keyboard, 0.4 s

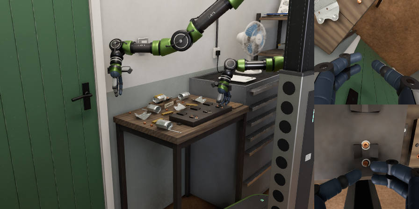R 379 512 1716, 3 99 11, 63 -10 77, 13, tips 0 -16 129, 12 14 130, -12 14 131. L -215 375 1525, 0 100 0, -11 0 -99, 17, tips 0 17 146, 12 -17 147, -12 -17 147. Base. Camera 558, -1 28 96, 100 2 0

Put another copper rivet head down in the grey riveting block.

R> d3 w1 k3 e6 j1 x1
